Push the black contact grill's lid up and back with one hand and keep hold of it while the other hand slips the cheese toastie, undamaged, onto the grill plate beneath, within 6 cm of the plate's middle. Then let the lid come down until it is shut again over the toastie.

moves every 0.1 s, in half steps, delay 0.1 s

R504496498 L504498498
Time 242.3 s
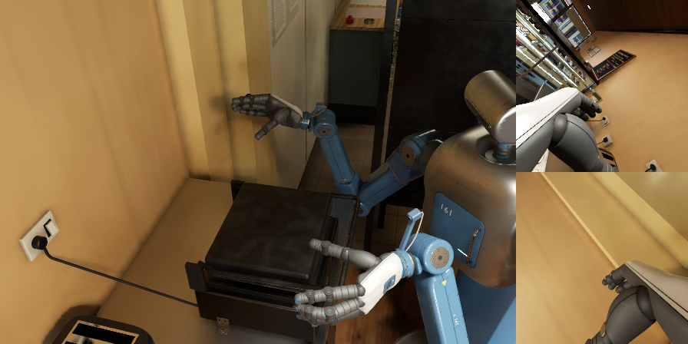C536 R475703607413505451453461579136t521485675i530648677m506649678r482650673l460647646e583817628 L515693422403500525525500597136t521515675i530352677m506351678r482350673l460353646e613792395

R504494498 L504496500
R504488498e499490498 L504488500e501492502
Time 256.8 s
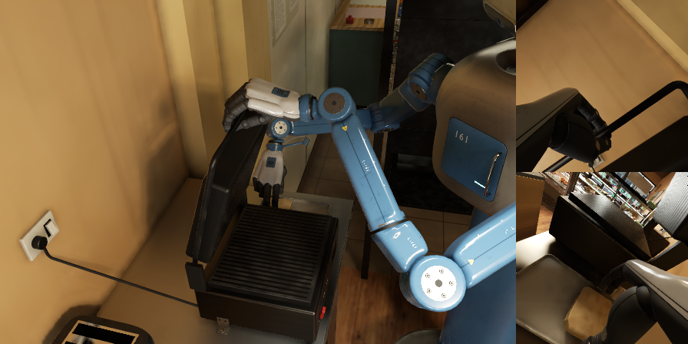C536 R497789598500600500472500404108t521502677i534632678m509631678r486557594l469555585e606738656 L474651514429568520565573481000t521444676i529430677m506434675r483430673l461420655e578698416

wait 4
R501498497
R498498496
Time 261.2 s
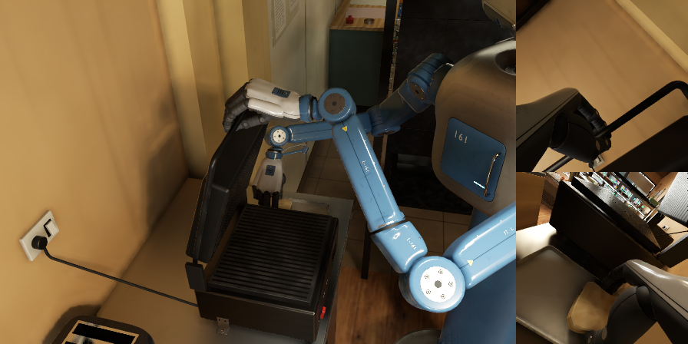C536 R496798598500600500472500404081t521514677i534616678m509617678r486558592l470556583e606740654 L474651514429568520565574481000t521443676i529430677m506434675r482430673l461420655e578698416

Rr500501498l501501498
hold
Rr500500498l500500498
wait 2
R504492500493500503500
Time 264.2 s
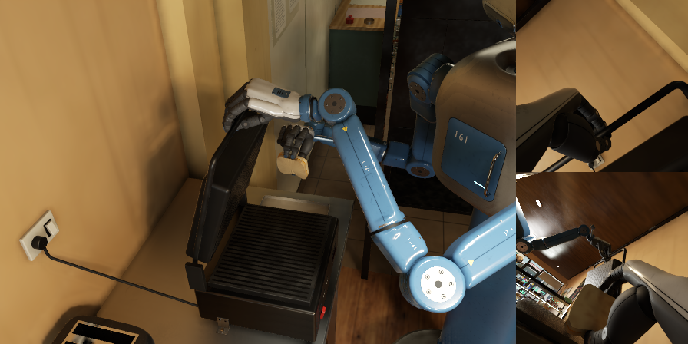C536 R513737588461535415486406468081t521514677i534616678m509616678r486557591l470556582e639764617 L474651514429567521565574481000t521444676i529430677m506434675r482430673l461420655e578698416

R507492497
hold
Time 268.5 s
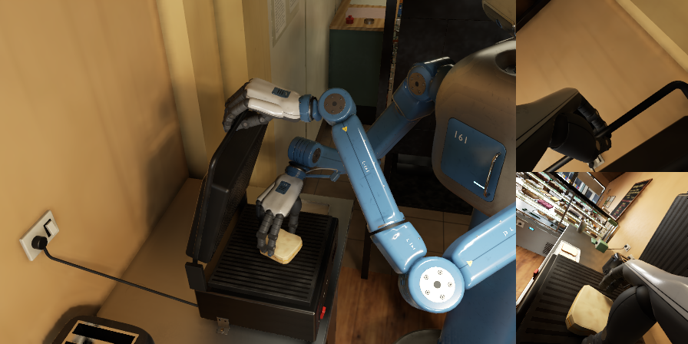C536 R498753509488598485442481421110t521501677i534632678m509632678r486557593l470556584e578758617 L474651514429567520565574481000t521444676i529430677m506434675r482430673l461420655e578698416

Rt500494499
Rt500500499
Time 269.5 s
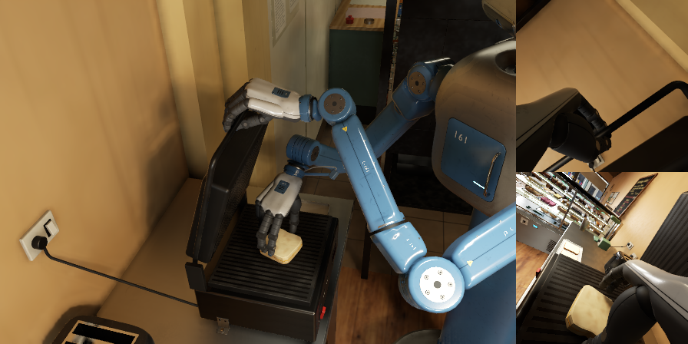C536 R499750509489598485442481421112t521499676i534633678m509633678r486557594l470555584e576756618 L474651514429567521565574481000t521444676i529430677m506434675r482430673l461420655e578698416

R527454569493492503500e526482561
R535474598493488503500e558476586
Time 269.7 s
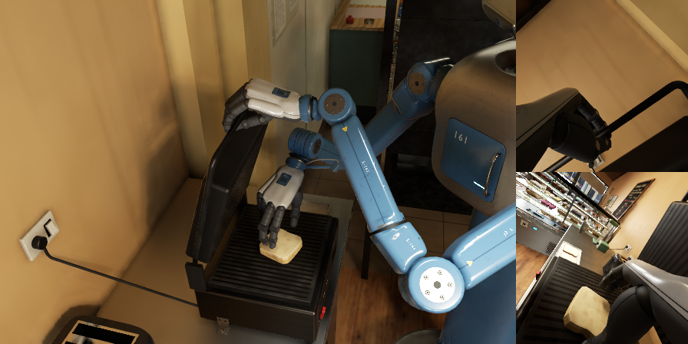C536 R501744514487598483444479420112t521499676i534633678m509633678r486557594l470555584e578755624 L474651514429567521565574481000t521444676i529430677m506434675r482430673l461420655e578698416

R540488618494486502500e581472598
R540494624496484502500e591468590
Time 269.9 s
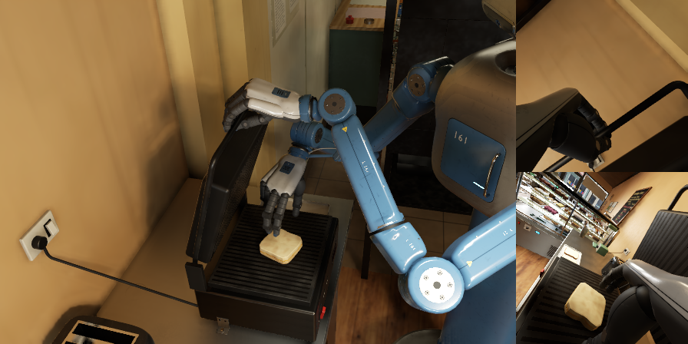C536 R504742525487597480448476418112t521499676i534633678m509633678r486557594l470555584e588752634 L474651514429567521565574481000t521444676i529430677m506434675r482430673l461420655e578698416

R537496623496484502500e591468576
R537496621496484502500e589470562
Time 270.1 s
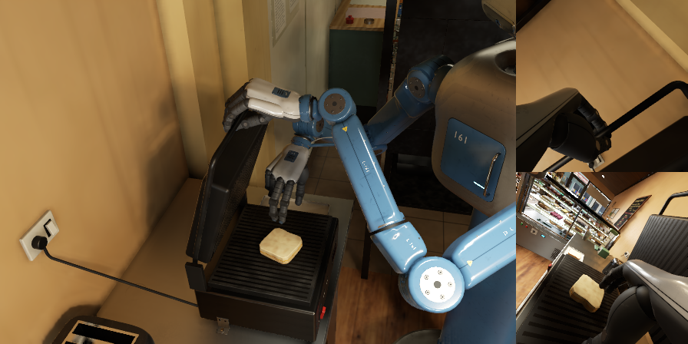C536 R508742538486596477453473416112t521499676i534633678m509633678r486557594l470555584e599749642 L474651514429567520565574481000t521444676i529430677m506434675r482430673l461420655e578698416

R537496621496484500500e584474549
R537496623497484499500e577476537
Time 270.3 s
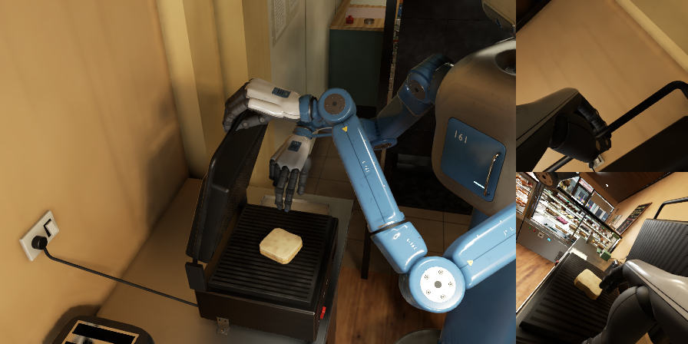C536 R512742550486596474459471414112t521499676i534633678m509633678r486557594l470555584e610747647 L474651514429567521565574481000t521444676i529430677m506434675r482430673l461420655e578698416

R536498624497484499500e567478530
R537498621498484501500e556480524
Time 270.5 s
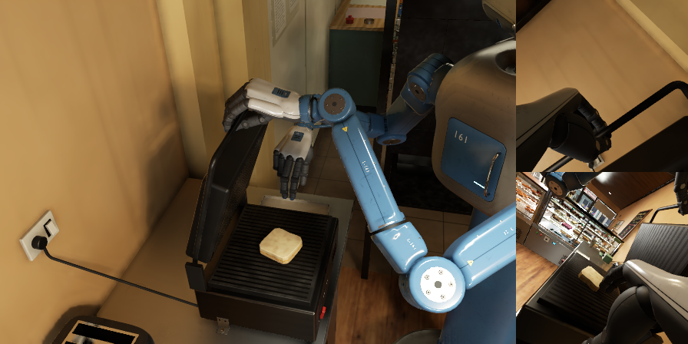C536 R516741563487595471464468412112t521499676i534633678m509633678r486557594l470555584e619745649 L474651514429567521565574481000t521444676i529430677m506434675r482430673l461420655e578698416

R533496608498486501500
R528496590499488498500
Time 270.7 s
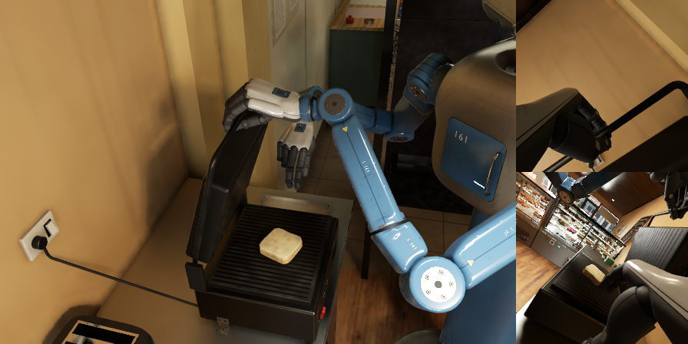C536 R519741575487594469469466411112t521499676i534633678m509633678r486557594l470555584e626744650 L474651514429567521565574481000t521444676i529430677m506434675r482430673l461420655e578698416

R520498563501492497500
R513498540501494497500
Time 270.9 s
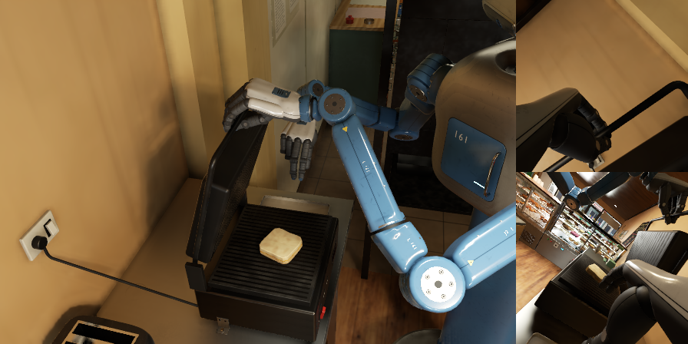C536 R521741584488594467472465410112t521499676i534633678m509633678r486557594l470555584e629743651 L474651514429567521565574481000t521444676i529430677m506434675r482430673l461420655e578698416

R509498520
hold
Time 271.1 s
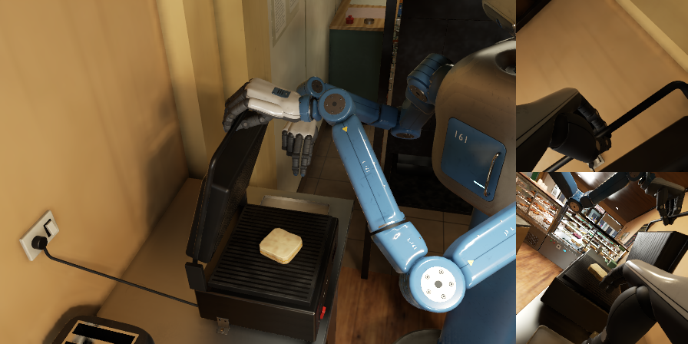C536 R522741587489594466474465410112t521499676i534633678m509633678r486557594l470555584e629742652 L474651514429567521565574481000t521444676i529430677m506434675r482430673l461420655e578698416

hold
hold
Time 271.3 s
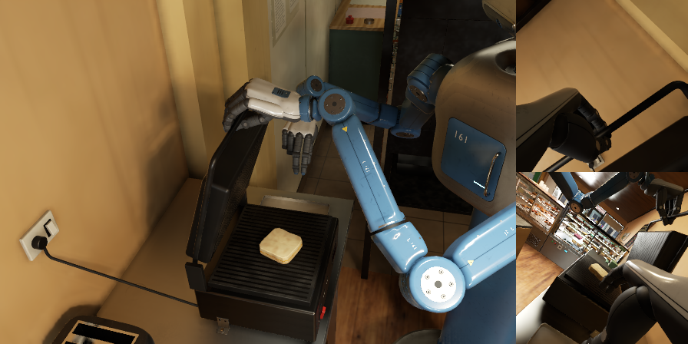C536 R522741588490594467474465410112t521499676i534633678m509633678r486557594l470555584e629742652 L474651514429567521565574481000t521444676i529430677m506434675r482430673l461420655e578698416

L519490494500500500500
L532496488501498502500
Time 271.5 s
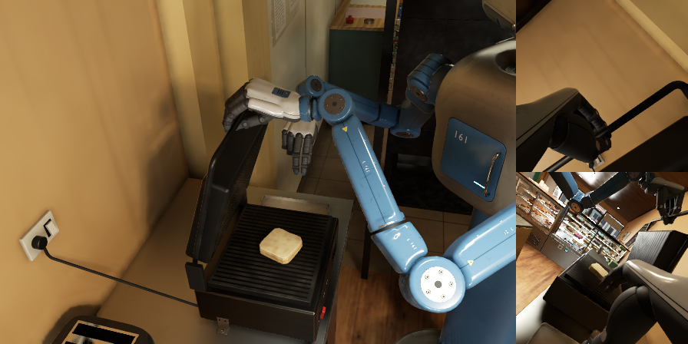C536 R522741588490594467474466410112t521499676i534633678m509633678r486557594l470555584e629742652 L474651514429567521565574481000t521444676i529430677m506434675r482430673l461420655e579699416

L556504483502498504500r501505498
L583514475502500506500i498519492
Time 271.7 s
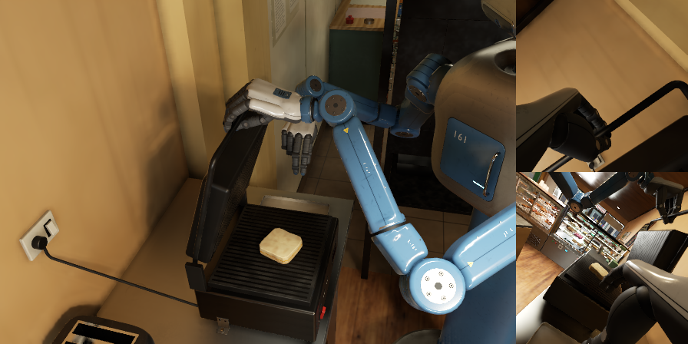C536 R522741588490594467473466410112t521499676i534633678m509633678r486557594l470555584e629742652 L475652514428566520563575481000t521442676i530428677m506433675r482429673l461418655e580702414

L602526469504500509500
R511492495 L608534469505500511500
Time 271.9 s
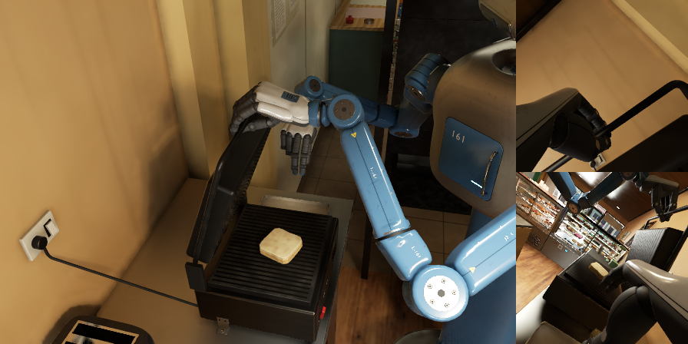C536 R522741588490594467474466410112t521499676i534633678m509633678r486557594l470555584e629742652 L482654512426564521561577482000t521442676i527428678m506433675r483430673l461418655e585708410

L606542468505500511500i501521491e569580468
L602546469504500509500e574578469
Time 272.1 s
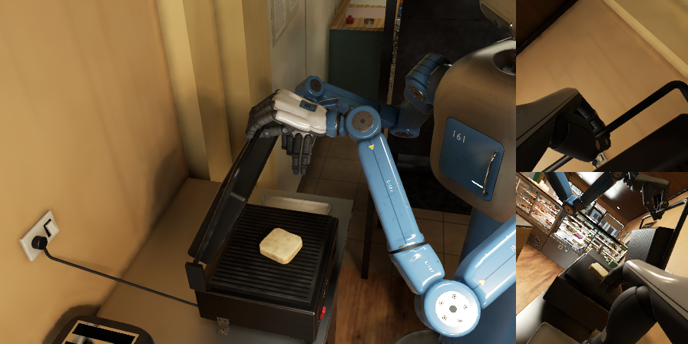C536 R522741588490594467474466410112t521499676i534633678m509633678r486557594l470555584e629742652 L492658509423559522557581483000t520443676i526428678m506433675r483430673l460419655e593717407

L599552471504500509500r500504498e581578472
L595558473504500509500t506464484e589580473
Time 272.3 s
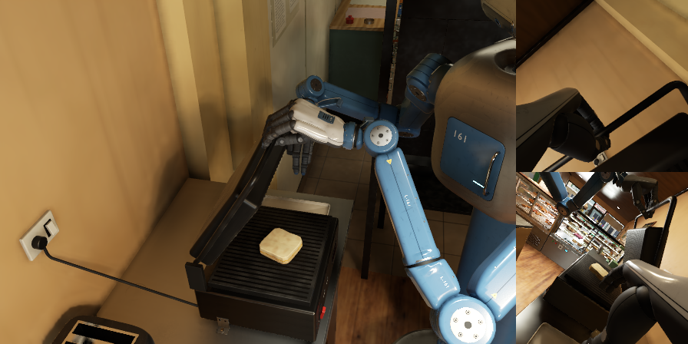C536 R522741588490594467474466410112t521499676i534633678m509633678r486557594l470555584e629742652 L501663506420555523553583484000t520443676i524428677m506433675r483430673l460419655e602725404

R506496498 L593564473506500508500l500502500e599582477
L589570473506500508500e611584485
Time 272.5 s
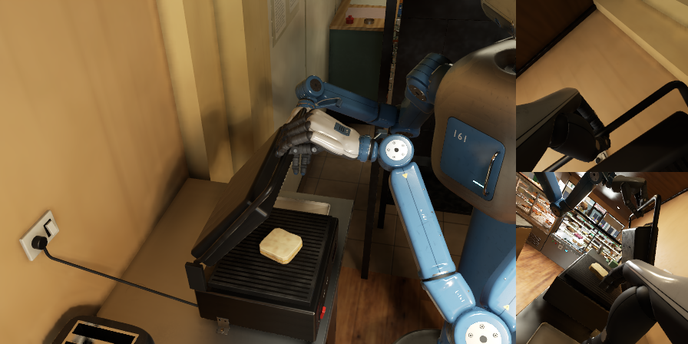C536 R522741588490594467474466410112t521499676i534633678m509633678r486557594l470555584e629742652 L509669504417551524549586485000t520443676i524428678m506433675r482430673l460419655e612734401

L585574475504500509500i504522491e623582489
L581580476504498509500l500503499e631580496
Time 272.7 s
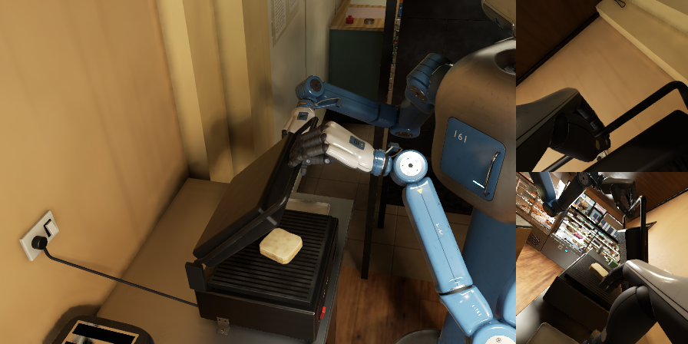C536 R522741588490594467474466410112t521499676i534633678m509633678r486557594l470555584e629742652 L517676502415547525545588486000t520443676i524428678m506433675r482430673l460419655e625742400

L576584479506498508500t505464484m500504498e640576503
L571588478506500508500l499502500e648566506
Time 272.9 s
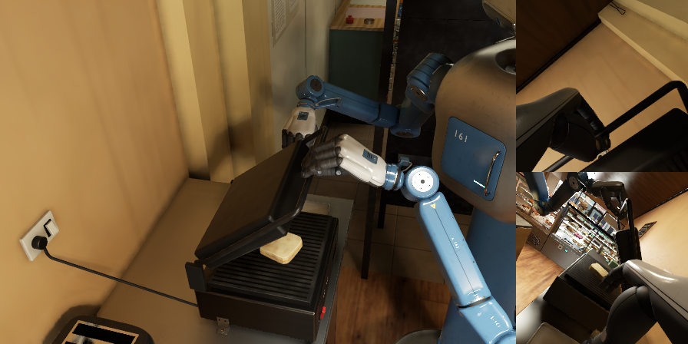C536 R522741588490594467474466410112t521499676i534633678m509633678r486557594l470555584e629742652 L523684499413543524541590487000t520443676i524428678m506433675r482430673l460419655e639750400

L566592481507500510500r501503499e643542493
L561596480507500510500i504523490m501504498l499503500e629522482
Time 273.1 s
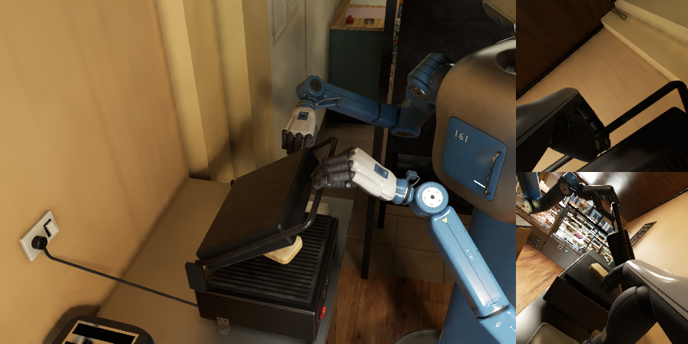C536 R522741588490594467474466410112t521499676i534633678m509633678r486557594l470555584e629742652 L529692498411538525537592489000t520443676i524428678m506434675r482430673l459419655e654755400

L554594484506500508500l500504499e614510482
L548592486505500507500i503522490e601508492
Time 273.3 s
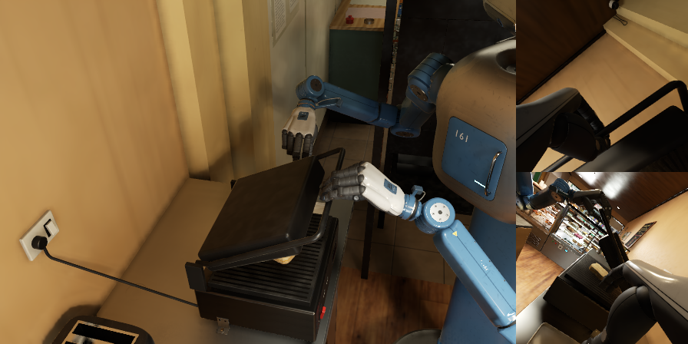C536 R523741588490594467474466410112t521499676i534633678m509633678r486557594l470555584e628742652 L534701496409533526532594490000t521443676i526428678m506434675r482430673l459419656e666757398

L541584489505500507500i501521491l500505499e594514512
L534576492505500507500r500502499l500504499e592524537
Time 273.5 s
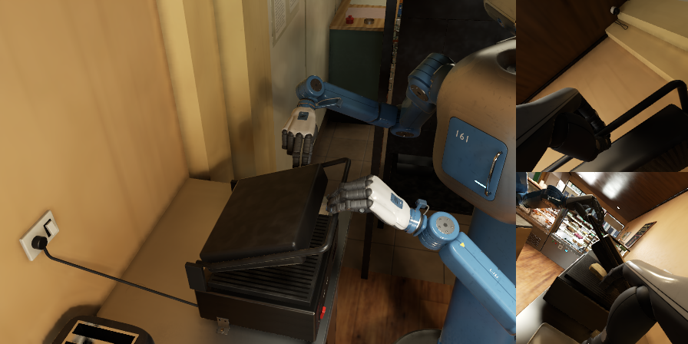C536 R522741588490594467474466410112t521499676i534633678m509633678r486557594l470555584e628742652 L538709495408530526528595491000t521443676i525428678m506434675r482431673l459420656e676758400

L529568492504500505500i502522491e588528554
L527572493504500505500i501522491l501505499e570516536
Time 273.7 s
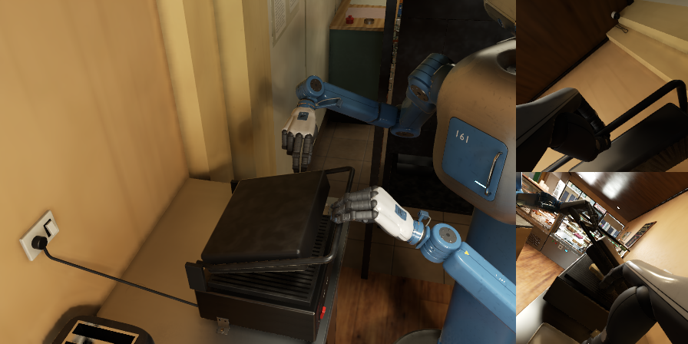C536 R522741588490594467474466410112t521499676i534633678m509633678r486557594l470555584e628742652 L540716494407526526525596492000t521442676i527428678m506434675r482431673l459420656e685761405

L525574493506500504500t503464484i499521491r500501499e533494490
L524574496504500505500t501465484i496519492e507480465
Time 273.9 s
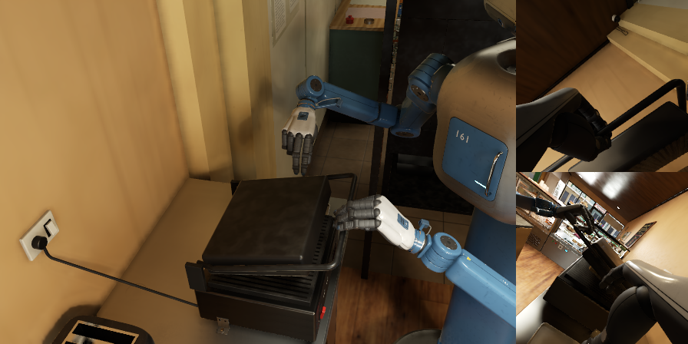C536 R522741588490594467474466410112t521499676i534633678m509633678r486557594l470555584e628742652 L542723494406524526523597492000t523442676i532428678m507434675r482431672l459420656e689761404

L521568498504500505500i495518492l501505499e497480467
L519562498503502503500e497486477
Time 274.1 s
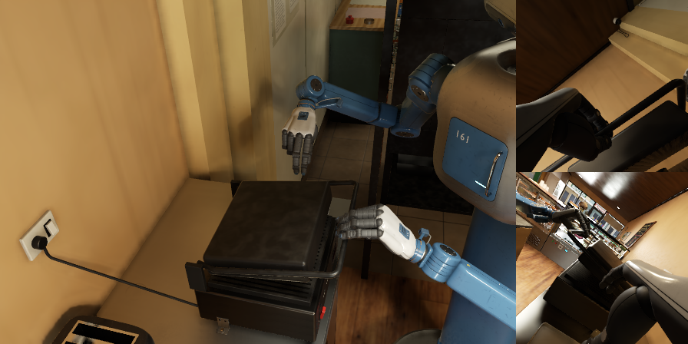C536 R522741588490594467474466410112t521499676i534633678m509633678r486557594l470555584e628742652 L543729493406521526520598493000t523442676i533428678m507434675r482431672l459420656e688758400

L514550498503502503500i496520491l502506498e496492486
L514540498l503506498e497496493
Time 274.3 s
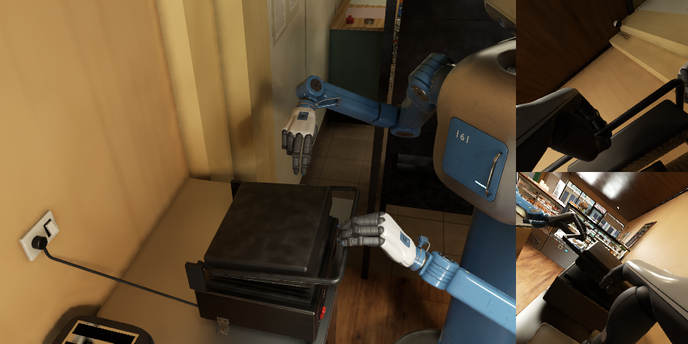C536 R522741588490594467474466410112t521499676i534633678m509633678r486557594l470555584e628742652 L544735493406519527518598494000t522442676i531428678m507434675r482431672l458420656e688757399

L513530499503500501500e498496494
L512524497i498521491l504506498
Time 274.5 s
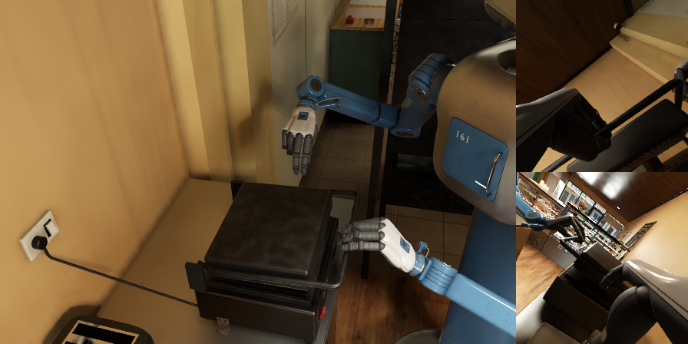C536 R522741588490594467474466410112t521499676i534633678m509633678r486557594l470555584e628742653 L544738493405517527516598494000t521442676i530428678m507434675r482432672l459421656e687757398

L512522497r501503499l504505498
L511520500i495519491
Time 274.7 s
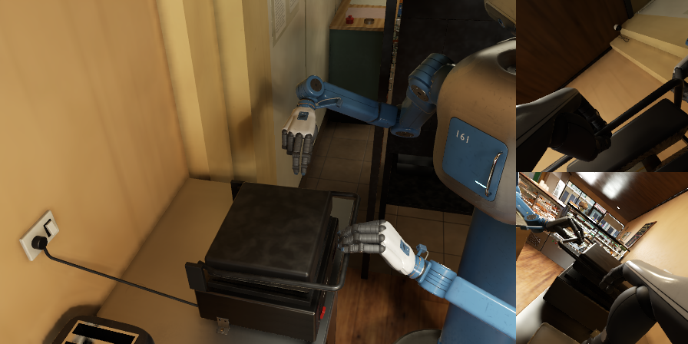C536 R522741588490594467474466410112t521499676i534633678m509633678r486557594l470555584e628742652 L544739493405516527516599494000t523441676i537429678m507434675r482432672l460421656e687757397

L514518503i490516493
L514518503i491517492l502504499
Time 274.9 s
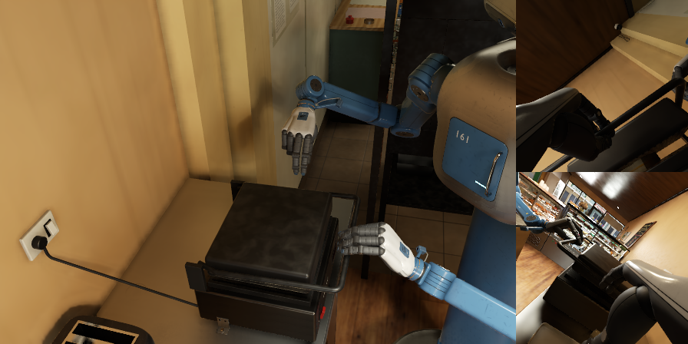C536 R522741588490594467474466410112t521499676i534633678m509633678r486557594l470555584e628742652 L544740493405517527516599495000t523440675i536429678m507434675r483433671l461420656e687757398

L511518500t501468485i493520491l503505498
L513518499
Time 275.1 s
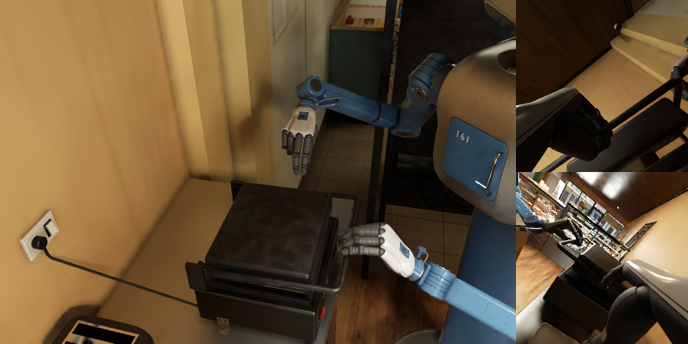C536 R522741588490594467474466410112t521499676i534633678m509633678r486557594l470555584e628742652 L544741493405517527516599494000t522439675i533427678m506434675r483433672l460419656e686757397

Lt502470486i496523489l504506498
L512514497t505468485i501525489r500501500l503504498
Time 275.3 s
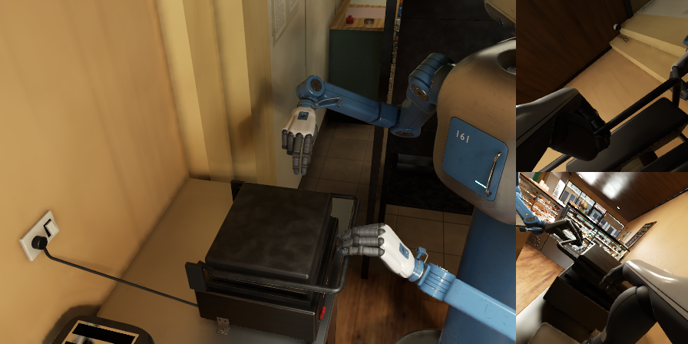C536 R522741588490594467474466410112t521499676i534633678m509633678r486557594l470555584e628742652 L544742494405517527516599494000t520438675i526425679m506433675r483433672l460418656e686756397

hold
Li496523490
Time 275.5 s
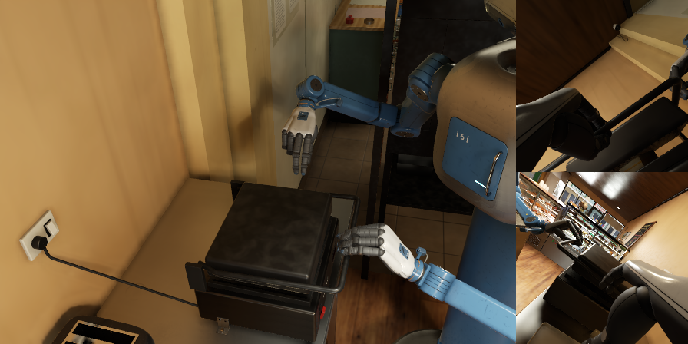C536 R522741588490594467474466410112t521499676i534633678m509633678r486557594l470555584e628742652 L544742493405517527516599494000t522437675i531426679m506433675r482432672l461418656e686756397

L511518500t503478491i498517494m500504499l501503499
L511506500t501494498i500506499m500501500r500501500l501501500
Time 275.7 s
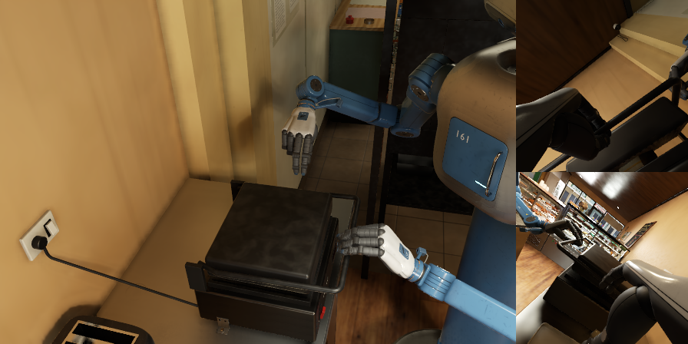C536 R522741588490594467474466410112t521499676i534633678m509633678r486557594l470555584e628742652 L544742493405517527516598494000t521437675i530425679m506432675r482432672l461417656e686756397

L513496499t500501500i501502499m500500499r500500499l501501500
L511496500i500503499r500499500l501500500
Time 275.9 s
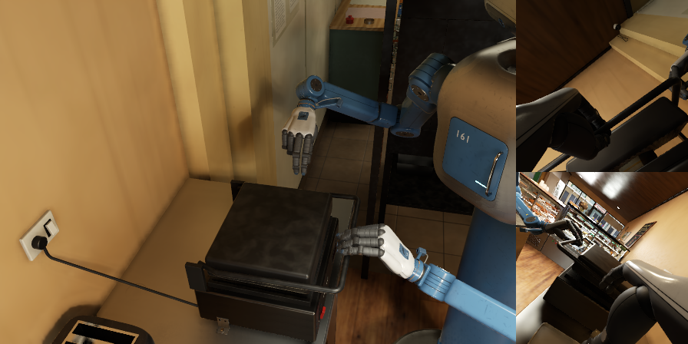C536 R523741588490594467474466410112t521499676i534633678m509633678r486557594l470555584e628742652 L544742493405518527517598494000t523439675i531421680m506433676r482432673l461417656e687756397

Lt499499499i500502499m500498500l500499500
Lt499499499i500497500r500498500l500498500
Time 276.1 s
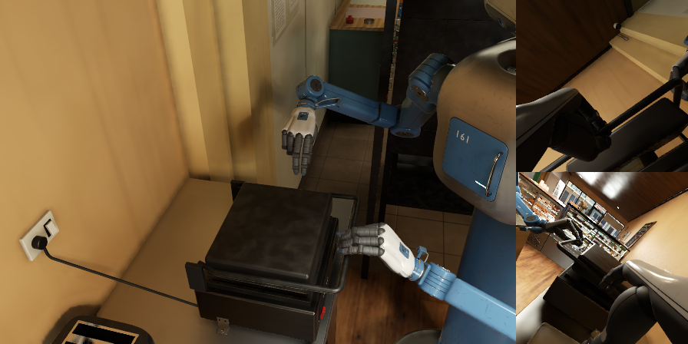C536 R522741588490594467474466410112t521499676i534633678m509633678r486557594l470555584e628742653 L544741493405518527517598494000t523441676i531423680m506433675r482431672l461417656e687757398

Lt499500499i500498499m500496501r500496500l500496500
Lt499506500i500491499m500491501r499492500
